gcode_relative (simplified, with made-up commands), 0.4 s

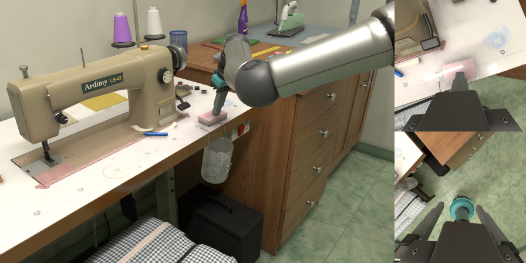R 395 60 322, 0 0 -100, 0 -100 0, 80. L 417 471 79, 31 18 -93, 52 -85 1, 0. Camera -506 598 502, 88 -6 -47, -8 -100 -1

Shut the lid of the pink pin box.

T2 G91 G1 X-10.1 Y-6.9 Z49.9 A0.1 B-0.1 C0.1 S40.0
